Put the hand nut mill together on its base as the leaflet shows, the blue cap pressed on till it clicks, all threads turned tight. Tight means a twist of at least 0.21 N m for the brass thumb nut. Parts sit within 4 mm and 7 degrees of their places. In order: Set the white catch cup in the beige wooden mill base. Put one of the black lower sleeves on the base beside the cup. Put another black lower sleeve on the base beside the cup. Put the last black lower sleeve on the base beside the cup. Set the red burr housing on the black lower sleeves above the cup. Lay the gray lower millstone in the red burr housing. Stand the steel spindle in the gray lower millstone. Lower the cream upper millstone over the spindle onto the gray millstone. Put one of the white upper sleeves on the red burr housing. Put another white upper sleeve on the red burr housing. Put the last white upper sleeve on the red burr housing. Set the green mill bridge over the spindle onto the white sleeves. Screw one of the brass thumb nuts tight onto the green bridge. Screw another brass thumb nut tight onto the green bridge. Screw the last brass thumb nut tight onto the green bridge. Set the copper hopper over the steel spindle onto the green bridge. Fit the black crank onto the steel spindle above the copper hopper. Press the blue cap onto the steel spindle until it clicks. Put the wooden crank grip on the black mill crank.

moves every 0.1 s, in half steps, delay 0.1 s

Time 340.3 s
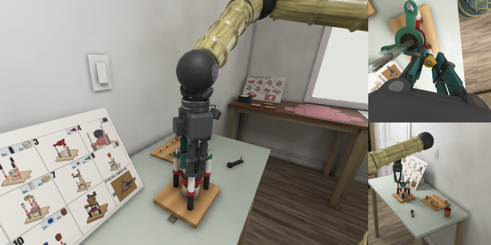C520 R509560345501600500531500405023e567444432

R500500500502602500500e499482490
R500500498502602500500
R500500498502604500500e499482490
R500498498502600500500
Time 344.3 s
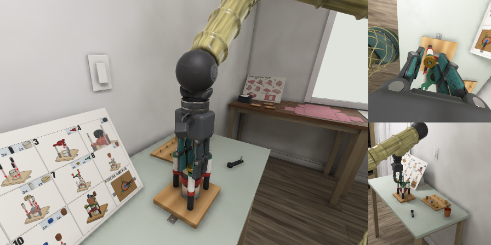C520 R509560345501600501417501556035e566430421

R500500500498398500500e503528524
R500500500498398500500
R502502500500396500500e502524518
R500498498500396502500
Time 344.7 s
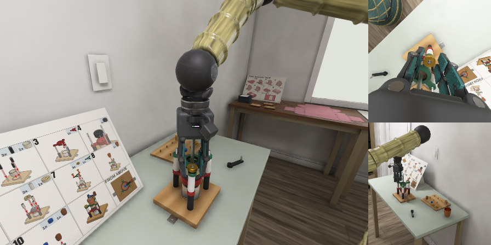C520 R509560345501600500402501481035e566435426

R500498500498398500500e504522518
R502500500498398500500
R500502500498396500500e501522514
R500498500500396500500e501522514
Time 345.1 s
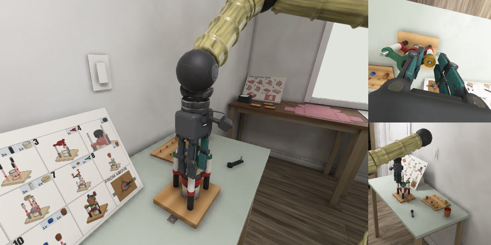C520 R509560345501600500445501417035e567440429

R500500500500396500500
R500500498498398500500e503514512
R500500500498410500500
R502500500500432500485e501512506
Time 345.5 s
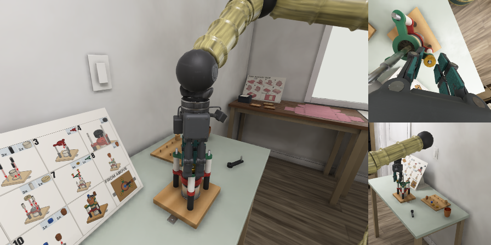C520 R509560345501600500520500402035e567444432

R502500498500488500500
R500500498500546500500e500496498
R500500500502582500500
R500500500502598500500e499484492
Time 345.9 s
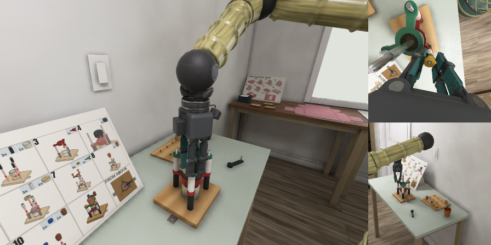C520 R509560345501600500532500405024e567445432

R500500498502604500500
R500500500502604500500e499482490
R500500498502604500500
R500500498502604500500e496482484
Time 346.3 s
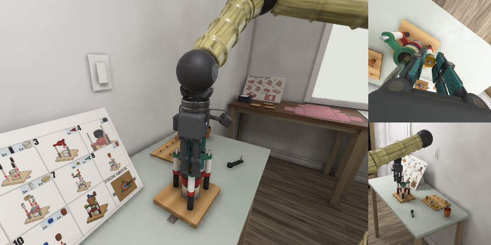C520 R509560345501600500457500410024e567441430

R500500498502602500500
R500498498502602500500e499480486
R500498498502604500500
R500498498502604500500e498476480
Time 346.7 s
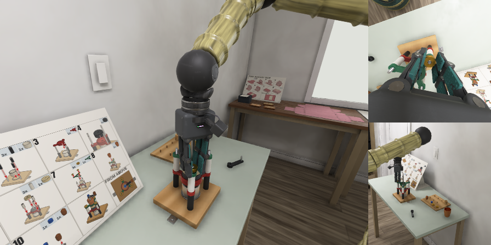C520 R509560345501600500406501467024e567437427

R500498498502604500500
R500498498502604500500e498476480
R500498498502602500500
R500498498500602500500
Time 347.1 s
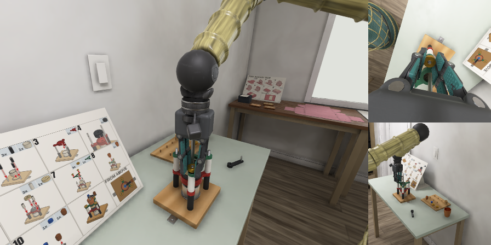C520 R509560345501600501410500544024e566432423

R500498498500604500500e499470474
R502498498502600500500
R502498498502574498500e497480476
R502498498500548498500
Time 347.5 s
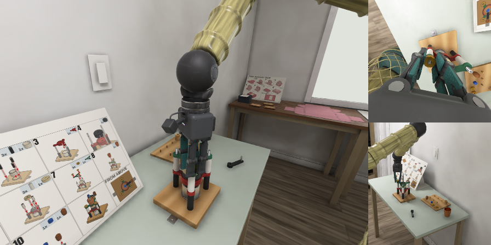C520 R509560345501600500467500594024e566425416

R502498498500536500500
R502498498500534500500
R502498496500534500500e499492490
R502498496500538500500
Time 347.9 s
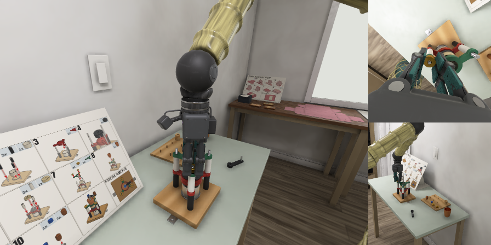C520 R509560345501600500498500600024e566422413

R502498496500562500500e499480476
R502498496502586500500
R502498496502588500500e500470460
R502498496500574500500
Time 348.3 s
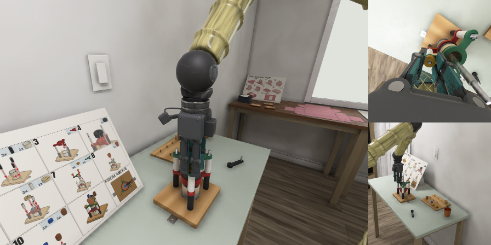C520 R509560345501600500544500590024e566417408

R502498496500542500500
R502498496500514500500
hold
hold
